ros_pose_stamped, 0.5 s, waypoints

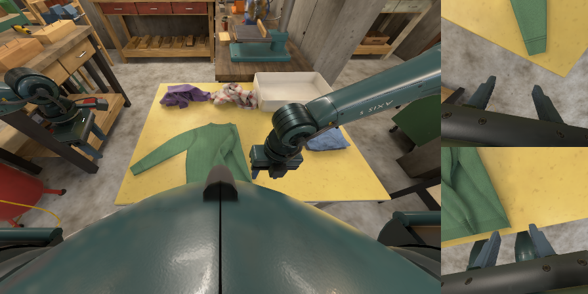R 293 -130 918, 0 0 -100, 1 -100 0, 51. L 385 386 937, 0 0 -100, -97 -24 0, 65. Base. Head 0 54. Camera 102 0 1324, 58 0 -81, 0 -100 0
right_pose: {position: {x: 0.2934, y: -0.1303, z: 0.9183}, orientation: {x: -1.000, y: -0.005, z: -0.001, w: 0.002}}
right_gripper: {position: 0.0507}
left_pose: {position: {x: 0.3852, y: 0.3861, z: 0.9371}, orientation: {x: 0.787, y: -0.617, z: 0.000, w: 0.001}}
left_gripper: {position: 0.0646}
base: {forward: 0.0000, left: 0.0000, turn_left: 0.000}
head: {pan: -0.001, tilt: 0.948}

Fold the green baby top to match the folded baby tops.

right_pose: {position: {x: 0.2844, y: -0.1081, z: 0.8626}, orientation: {x: -0.998, y: -0.057, z: 0.000, w: 0.001}}
right_gripper: {position: 0.0437}
left_pose: {position: {x: 0.3852, y: 0.3860, z: 0.9372}, orientation: {x: 0.787, y: -0.617, z: 0.000, w: 0.001}}
base: {forward: -0.0002, left: 0.0000, turn_left: 0.000}
head: {pan: -0.001, tilt: 0.947}
